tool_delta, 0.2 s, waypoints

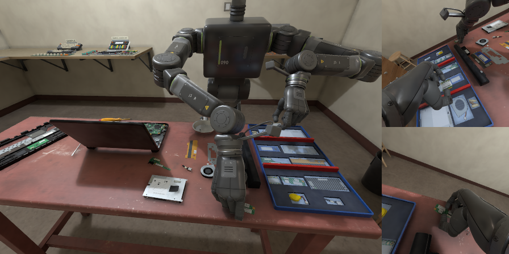R 117 403 249, 24 97 -7, -31 1 -95, 7, tips 18 31 107, 18 61 108, 6 44 67, -10 40 59, -21 39 54. L 292 324 500, -26 97 3, 8 -1 100, 12, tips 17 -27 107, 18 -64 108, 6 -44 68, -10 -42 60, -21 -40 54. Base. Camera 399, -1 54 84, 100 2 0

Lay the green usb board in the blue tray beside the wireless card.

R501499489500500500493t500502498i500495498m500500498r500501499l500500499 L500500500500500500497t499498498i500504498m500500500r500500500l501500500 B500500500
